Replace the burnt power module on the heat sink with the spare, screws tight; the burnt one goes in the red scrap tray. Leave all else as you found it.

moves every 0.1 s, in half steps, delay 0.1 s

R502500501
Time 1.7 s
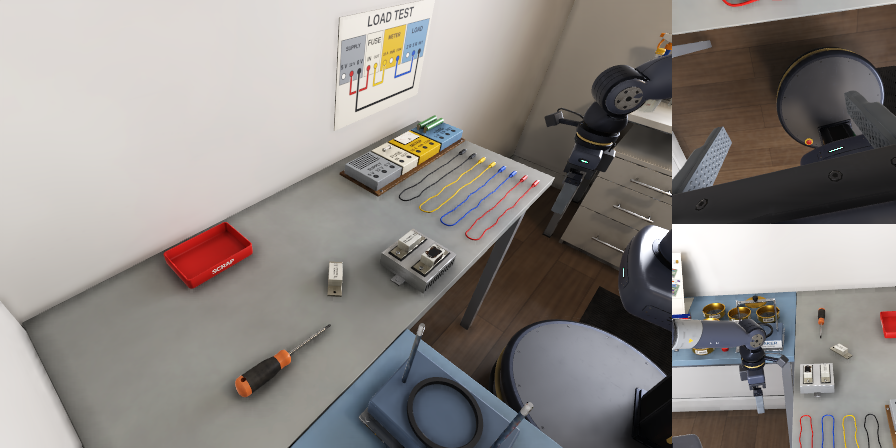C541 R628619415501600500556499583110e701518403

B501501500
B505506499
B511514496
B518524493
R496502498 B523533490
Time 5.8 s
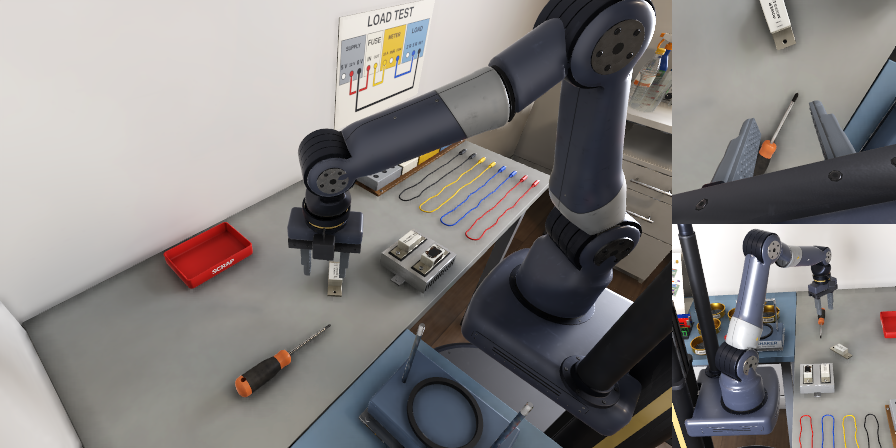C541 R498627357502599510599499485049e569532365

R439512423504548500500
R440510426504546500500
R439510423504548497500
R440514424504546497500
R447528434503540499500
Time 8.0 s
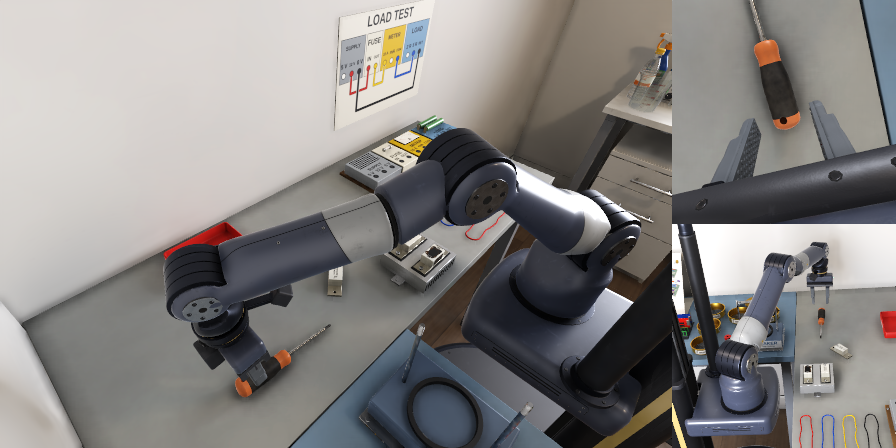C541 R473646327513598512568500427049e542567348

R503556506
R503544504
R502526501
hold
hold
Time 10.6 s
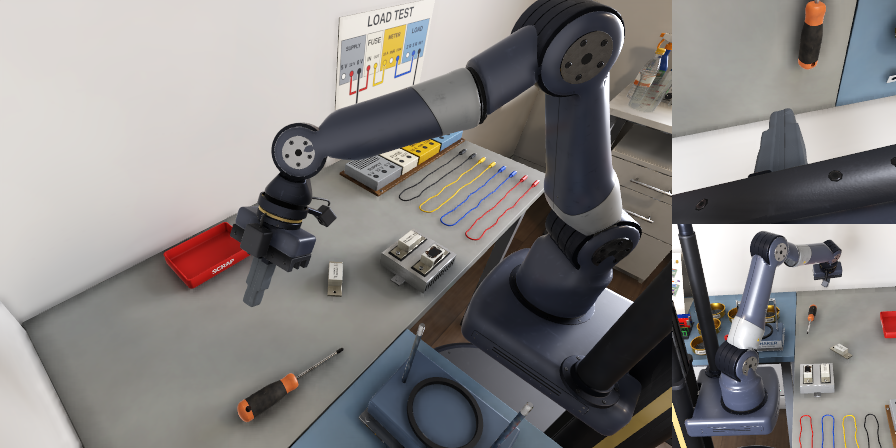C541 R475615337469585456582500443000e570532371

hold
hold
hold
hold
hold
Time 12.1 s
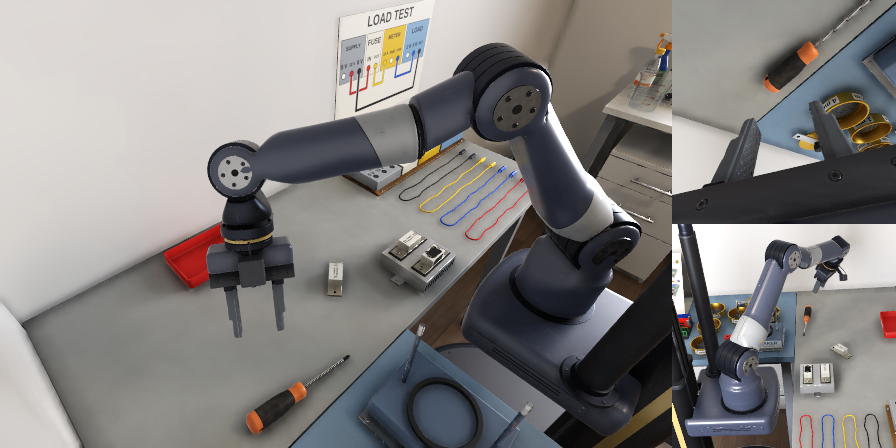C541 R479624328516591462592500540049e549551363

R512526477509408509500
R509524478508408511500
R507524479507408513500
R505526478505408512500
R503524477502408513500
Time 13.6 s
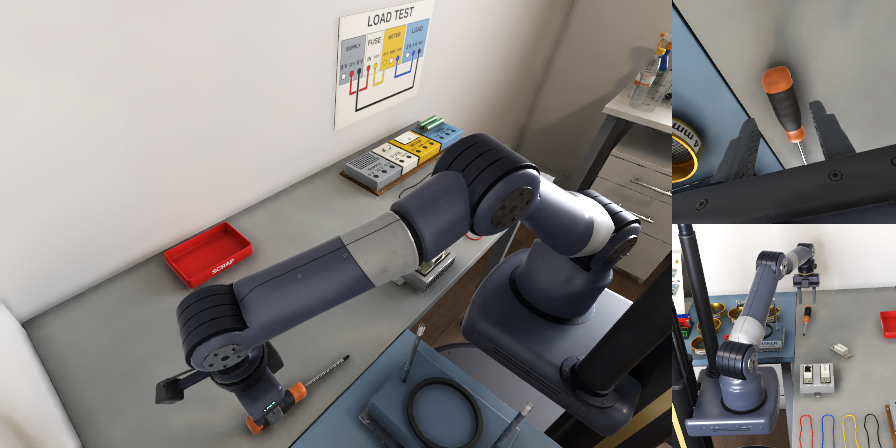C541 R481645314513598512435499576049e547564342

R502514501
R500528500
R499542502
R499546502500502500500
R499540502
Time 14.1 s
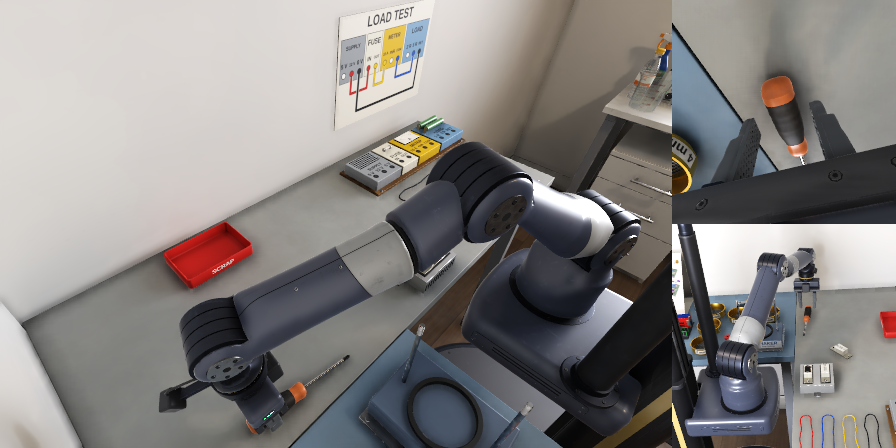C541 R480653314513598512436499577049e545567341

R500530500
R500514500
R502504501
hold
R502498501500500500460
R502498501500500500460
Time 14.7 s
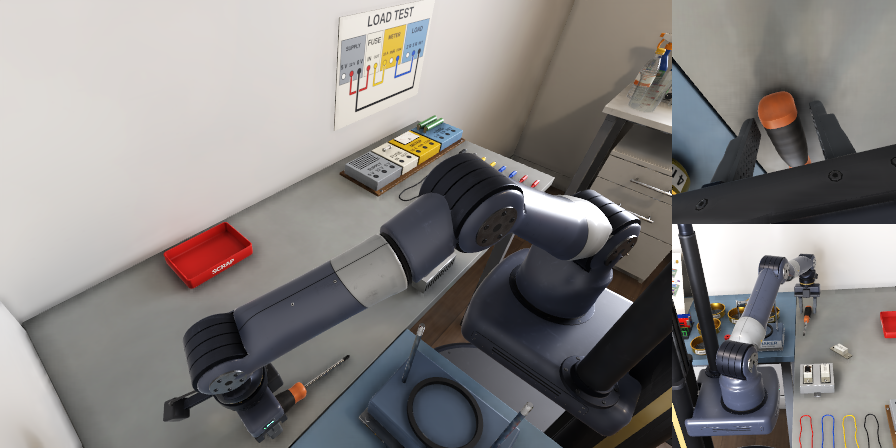C541 R480658314513598512436500577049e544570340

R502500501500500500460
R502498501499500502464
hold
hold
hold
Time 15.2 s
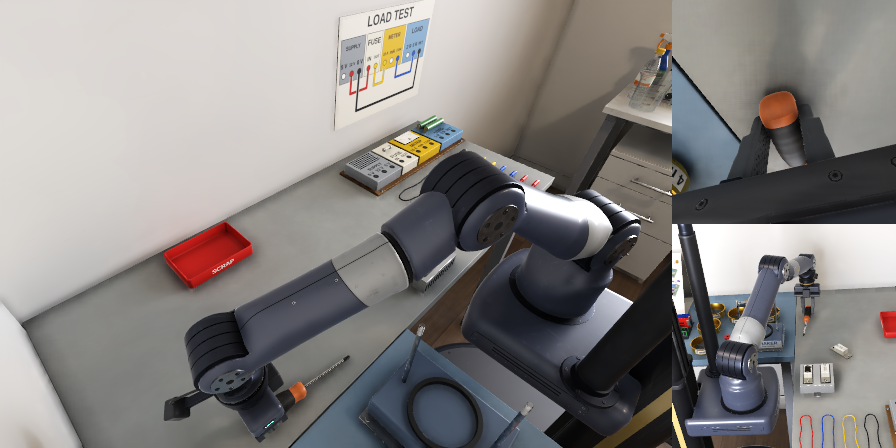C541 R480658314513599511436499577029e544569341

hold
R502478501
R502450501497500501500
R500420504491500509500
R501402512486500518500
R501390516478496525500
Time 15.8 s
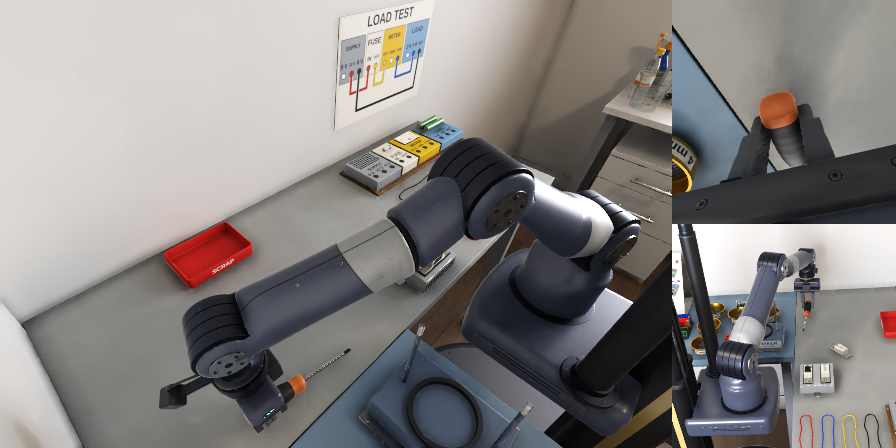C541 R479645315508599507436500577029e550557345

R500394518473492531500
R499400520466484534500
R498404521463476537500
R498416521461468536500
R500424522457462534500
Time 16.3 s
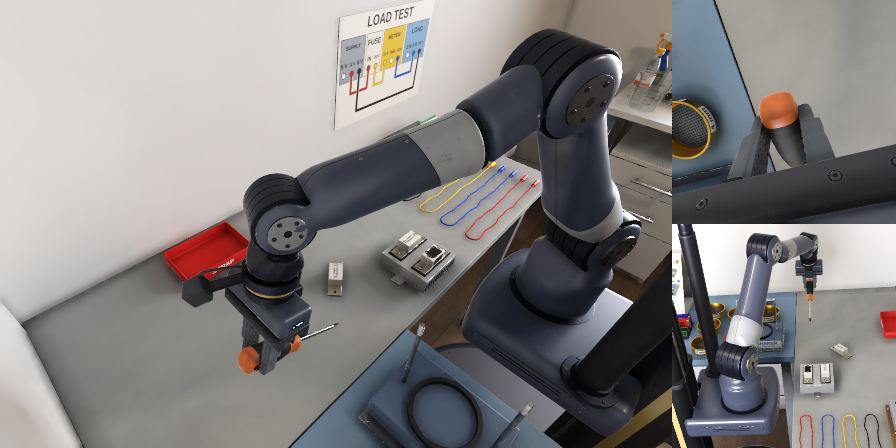C541 R479619320479595476425500567029e569534360

R500432525452458531500
R500444525449454528500
R500458522447450524500
R501472521442446520500
R502488522441444514500
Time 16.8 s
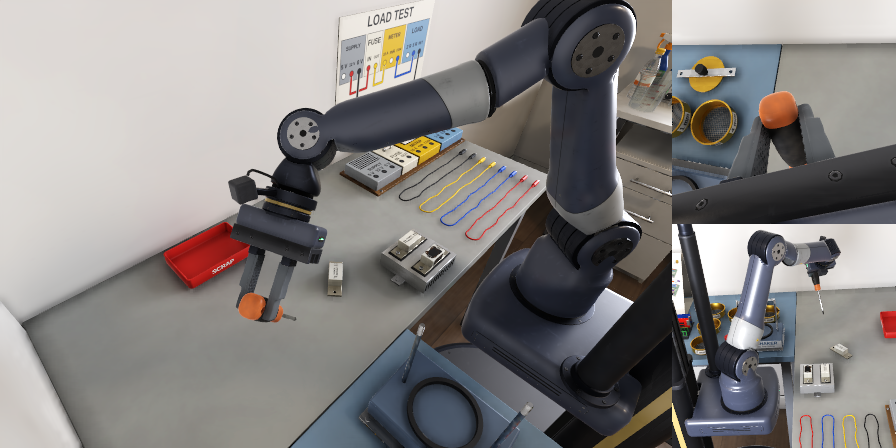C541 R479604326478565427404501529029e567533374

R503506524441444510500
R503532520449450503500
R506552514462458498500
R507554508480476499500
R505546503
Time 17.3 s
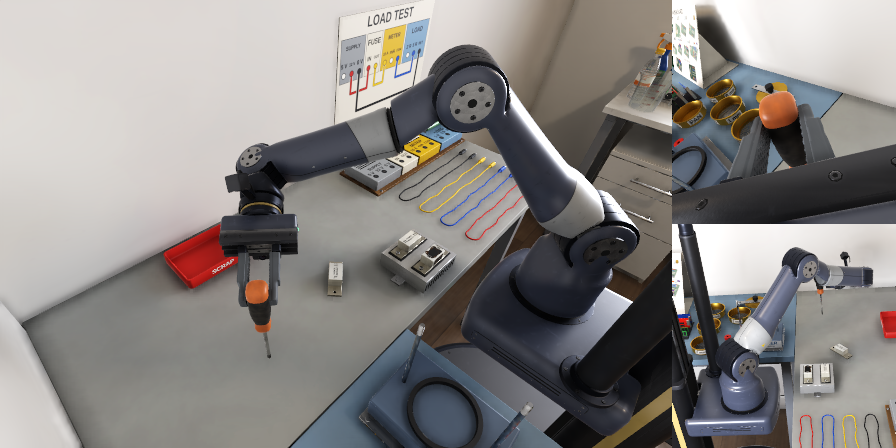C541 R479611331514525404401500485029e544556381

R505526498500498500500
hold
hold
hold
hold
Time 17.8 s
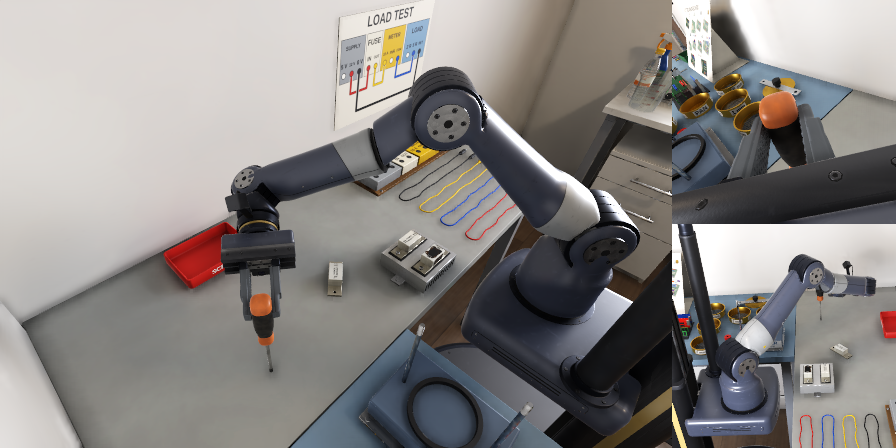C541 R479616331516525404401500483029e542558381

hold
R503498499
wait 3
R503500499
R503504499
R502508496
R502508496
R504508497508500502500
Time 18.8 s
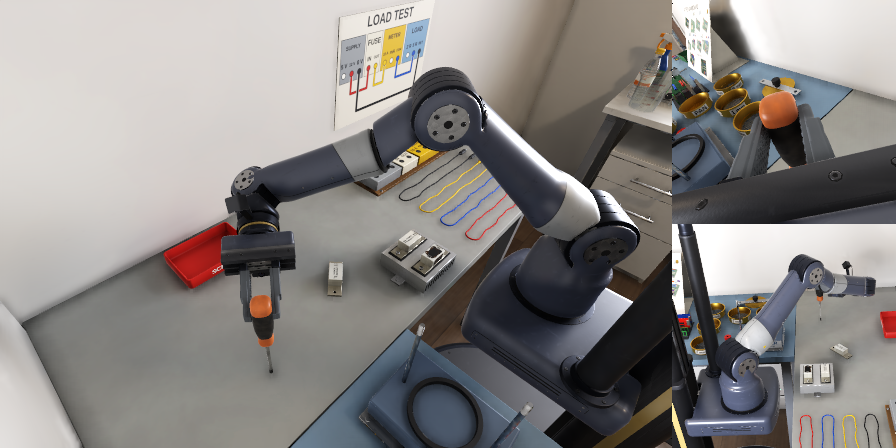C541 R479616330516524404401500483029e542559381

R503510499521500504500
R503510504533500506500
R502512505539500507500
R503512504539500507500
R501514503539500507500
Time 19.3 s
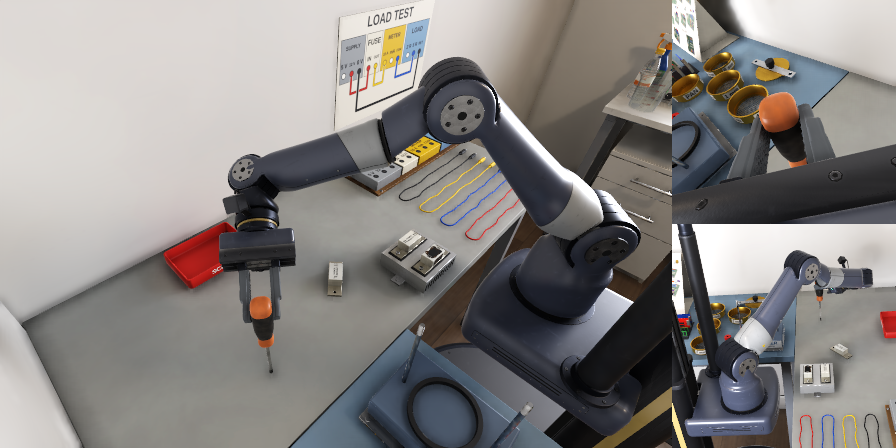C541 R480617330515545412401500483029e547552378

R503514504537500506500
R502514505539500507500
R502514505540502505500
R502514505540502505500
R503516506537500506500
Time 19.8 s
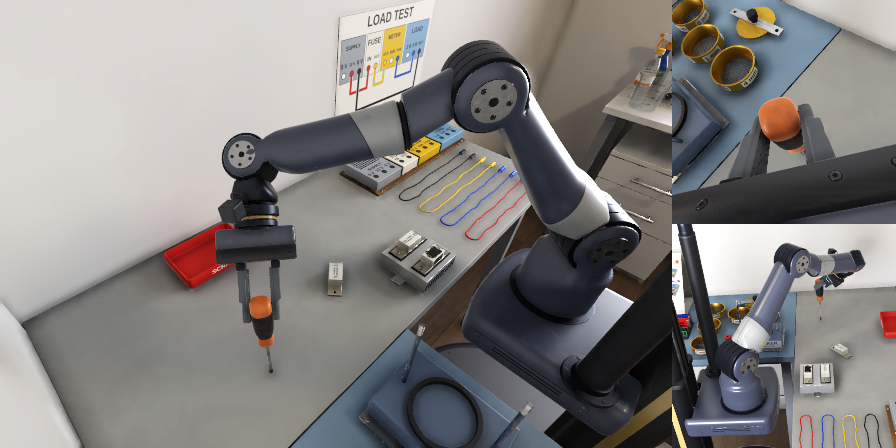C541 R479618330511572431401500484029e552546373

R503516506537500506500
R502516505540500505500
R502514505540500505500
R499514506539500507500
R498514508538500509500
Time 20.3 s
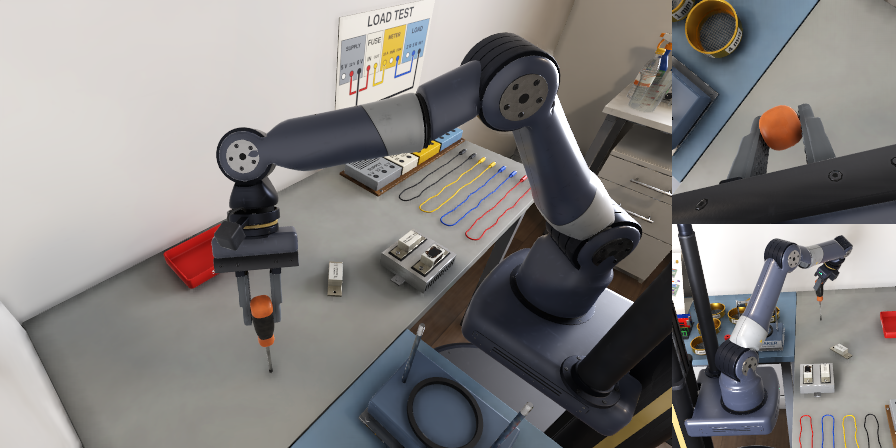C541 R480619331508590458401501484029e556543366

R498514508538500509500
R500512509540500510500
R500512509540500510500
R498512508540500510500
R498512508532500508500
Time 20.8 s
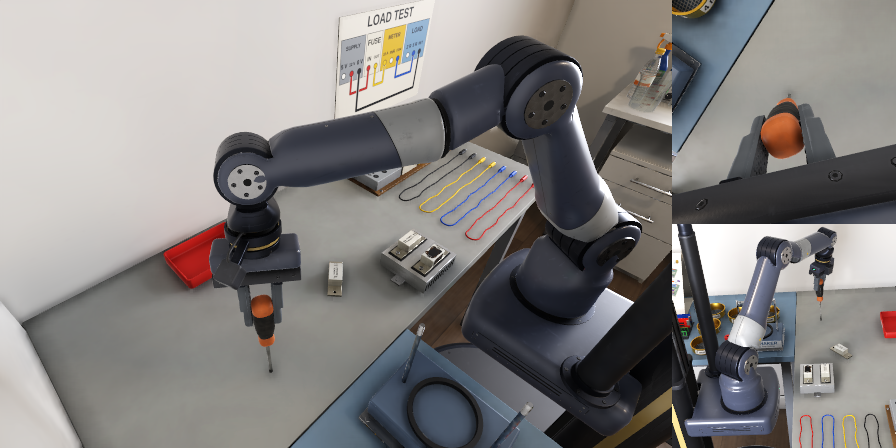C541 R480619332502599489401500483029e558542359

R499510506518500505500
hold
hold
hold
R500512504
R501512507
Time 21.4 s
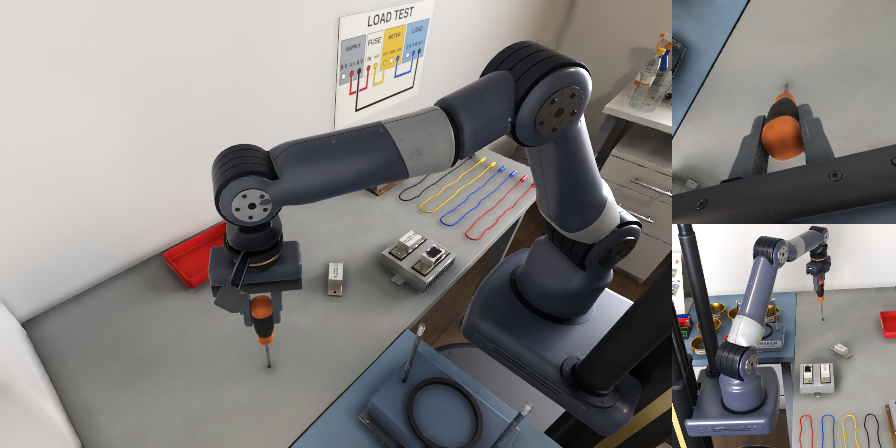C541 R479620332500600498401500483029e558542357

R500512509
R500512513
R499512515
R500512518
R500512518
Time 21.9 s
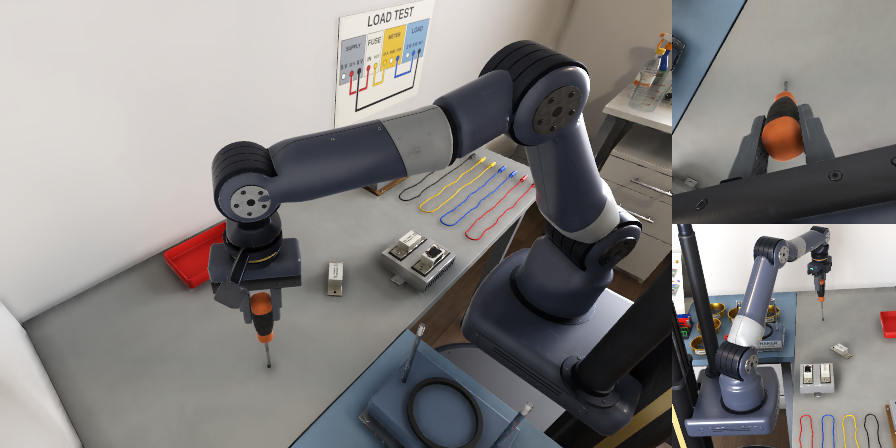C541 R479619334500600498401500483029e558542358

R500510518
R498512517
R499510515
hold
hold
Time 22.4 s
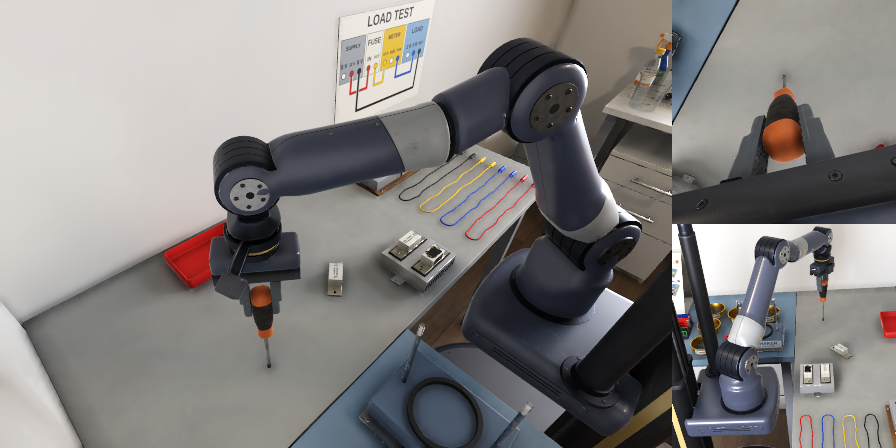C541 R478620337500600498401500483029e558542359

hold
R502488505
R503464506504504500500
R509428505502514501500
R516408508500526500500
R527410518500546500500
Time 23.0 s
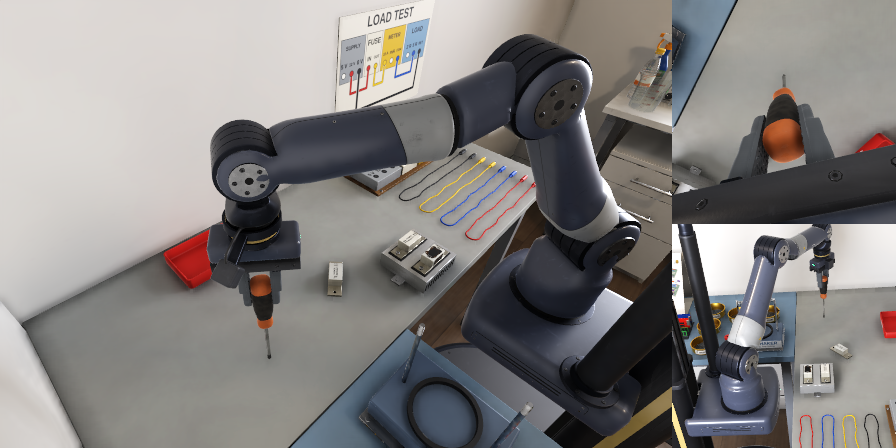C541 R479609338500600500400500491029e561539360

R538430527500566500500
R544458532500578500500
R548480534498586499500
R548494534498588499500
R550498535500590500500
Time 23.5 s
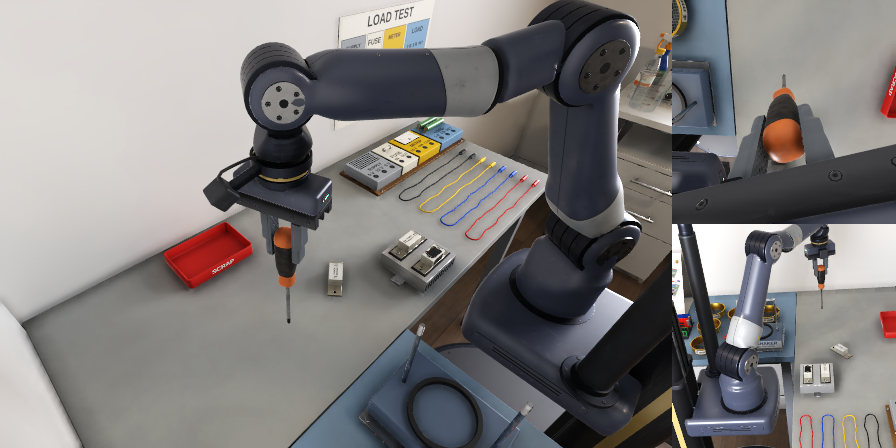C541 R490597345500600500417500555029e574530365

R551498536500592500500
R550498535500590500500
R550498535498590499500
R550498535498592499500
R548498534500590500500
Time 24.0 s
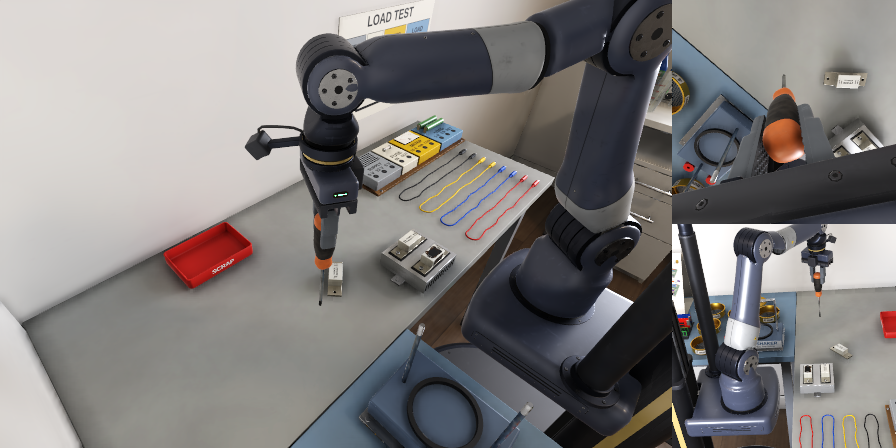C541 R503597354500600500487500599029e587523370

R550500535501590498500
R550498535499590497500
R550498535498590499500
R550498535500590500500
R550498535500590500500
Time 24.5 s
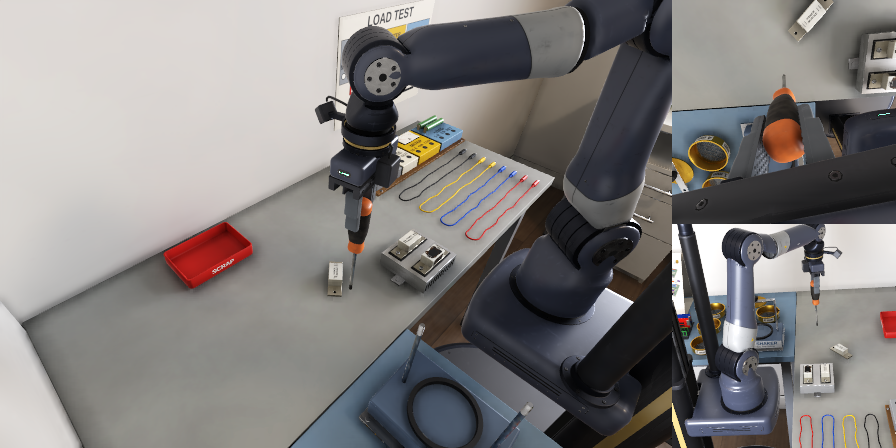C541 R516597364500600500566500575029e599519374

R550498535500590500500
R550498535500590500500
R548498534500590500500
R550498535498590499500
R550498535498588499500
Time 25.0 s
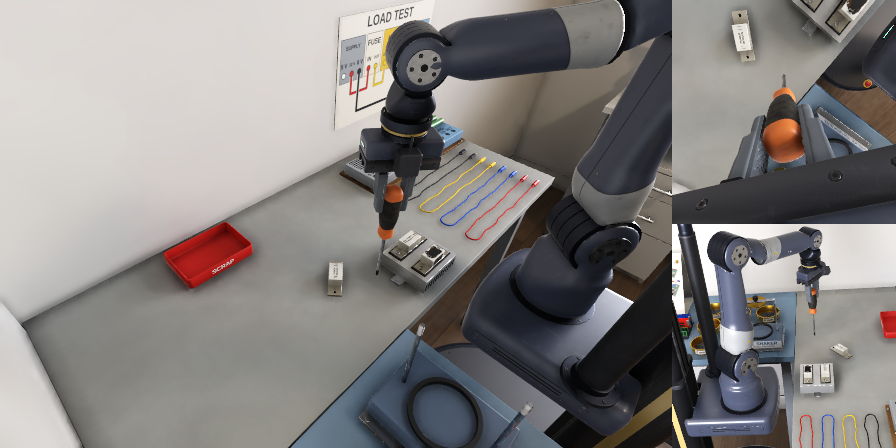C541 R529597373500600500600500500029e613517376

R550498535501590498500
R548500534501590498500
R548500534500588500500
R550498535500590500500
R548500534500588500500
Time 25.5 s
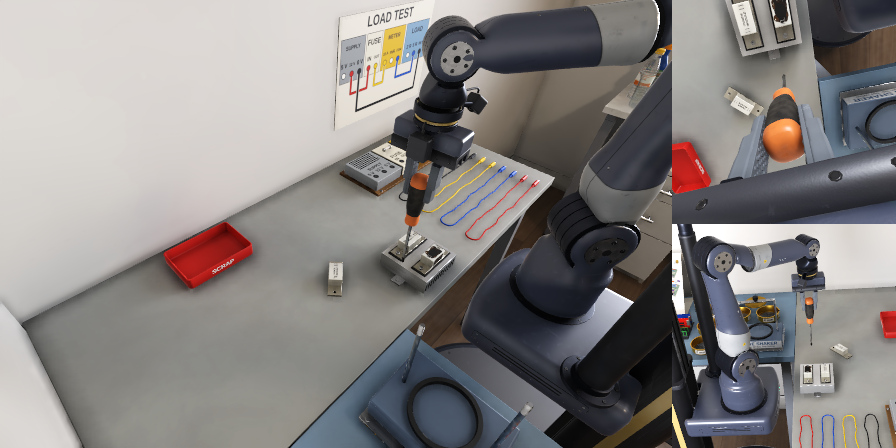C541 R543597382500600500566500425029e626518375

R544508532500582500500
R537520528500572500500
R524530519500548500500
R511536508500522500500
R505524503
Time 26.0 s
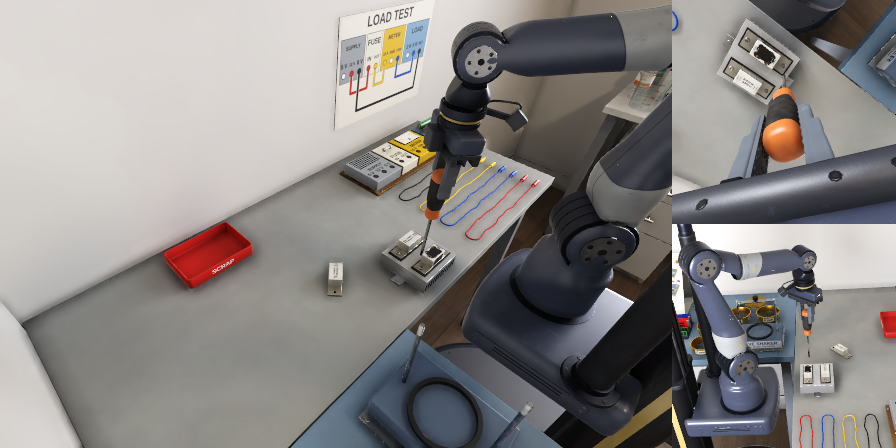C541 R552602388499600500510500401029e631518373

hold
hold
hold
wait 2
R497500501
hold
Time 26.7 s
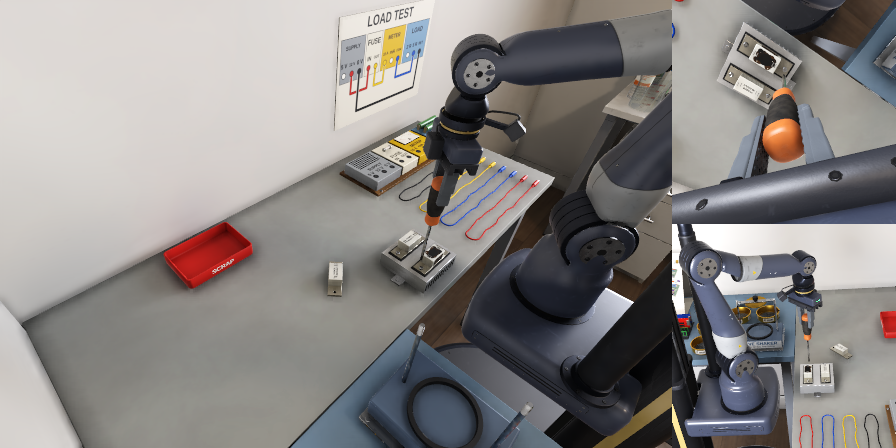C541 R552604389499600500509500400029e631518373

R499500502
hold
hold
R507508499
R511516497
R509518496
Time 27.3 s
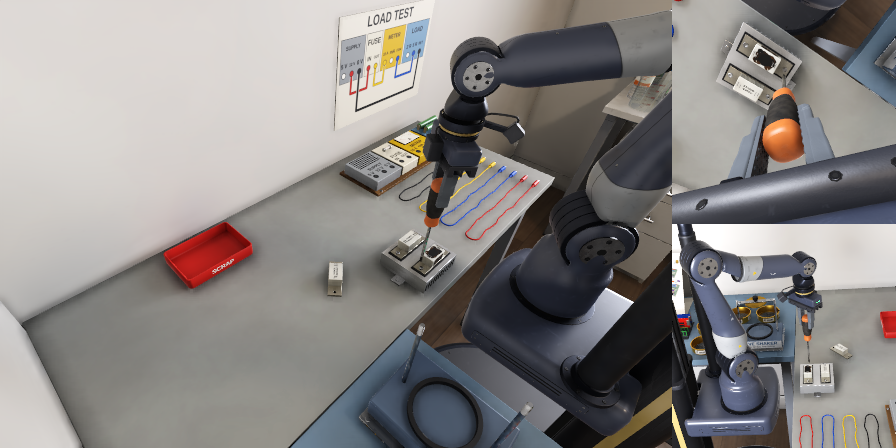C541 R553606388499600500509500400029e631518373

R505516498
R503516499
R502514501500492500500
R499508502500452500500
R502506501501408498500
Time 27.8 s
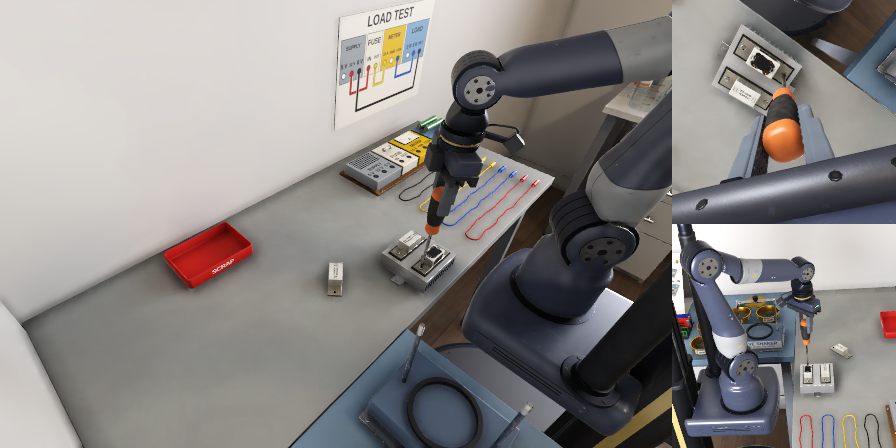C541 R553609388499600500524500403029e630518374

R502506501501388498500
R502506501500382500500
R502504501500384500500
R502504501501382498500
R502504501501382498500
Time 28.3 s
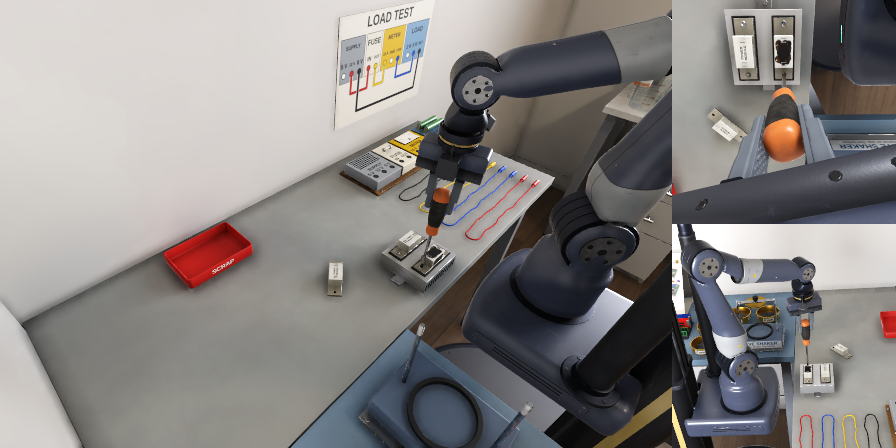C541 R553609388500600500597500475029e630518374

R502504501500384500500
R504504502500382500500
R502504501503382499500
R502504501503384499500
R502504501501384498500
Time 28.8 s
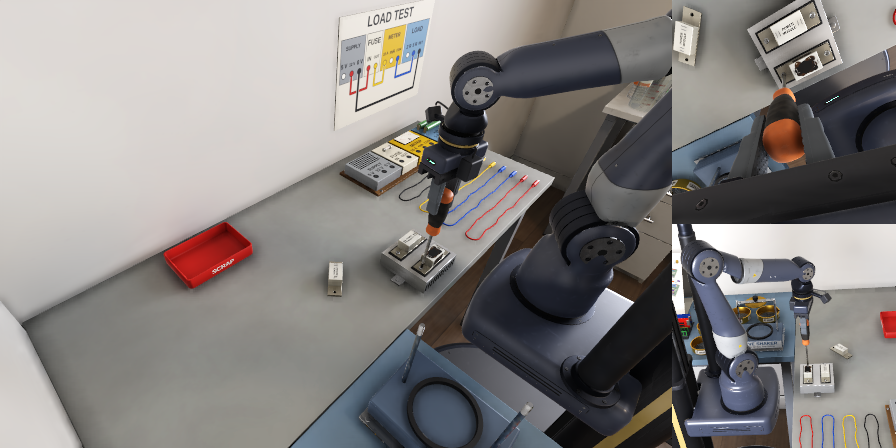C541 R553609388500600500567500574029e630518374

R504504502501382498500
R504504502502382501500
R504504502502382501500
R501504503503384499500
R501504503503382499500
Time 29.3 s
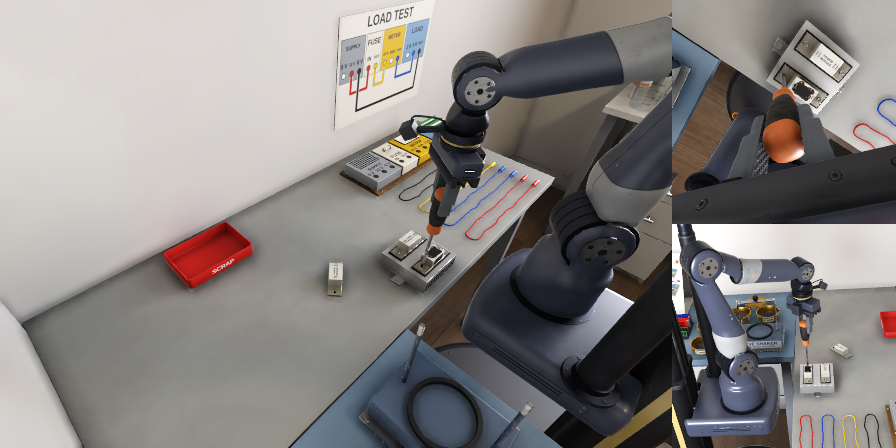C541 R553609388499600500465500594029e630518374

R501504503503382499500
R502504501503384499500
R502504501503382499500
R501504503503384499500
R501504503501384498500
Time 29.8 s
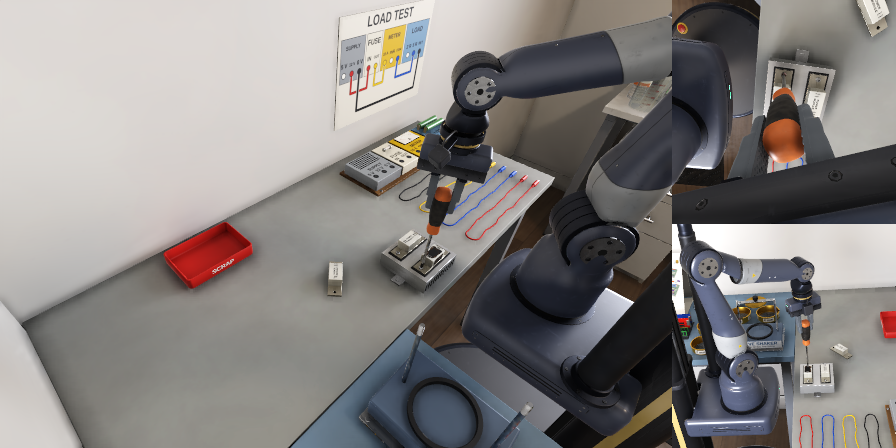C541 R553609388499600500401499511029e630518374

R501504503500382500500
R502504501502382501500
R502504501502384501500
R502504501503390499500
R502504501501432498500
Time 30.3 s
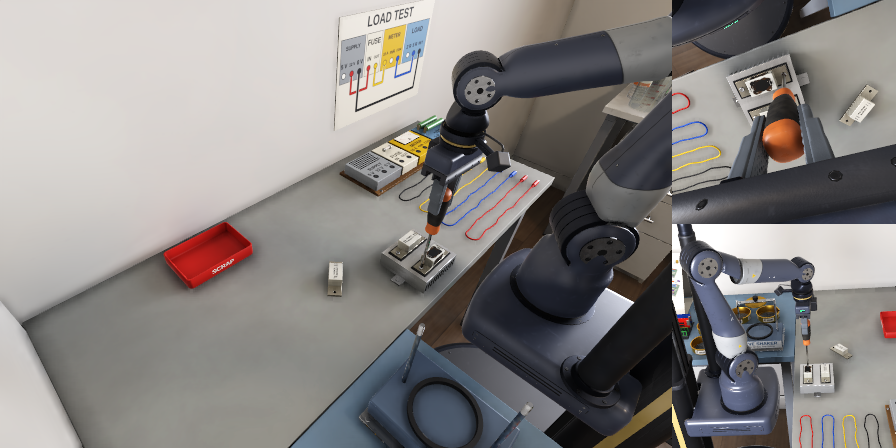C541 R553609388499600500442499418029e630518374

R502504501500474500500
hold
hold
R502496501
R502490501501508498500
R502490501498548499500
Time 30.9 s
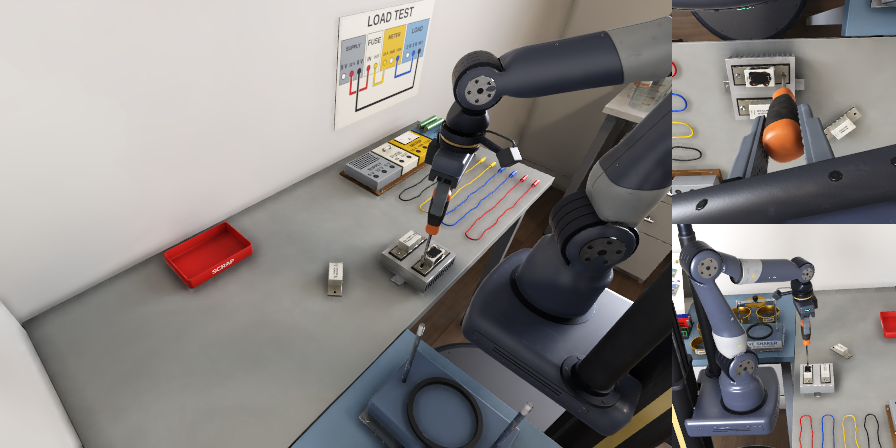C541 R553609388499600500451499413029e631518374

R499494502498590499500
R499498502500608500500
R500500500500612500500
R502500501500616500500
R502498501500612500500
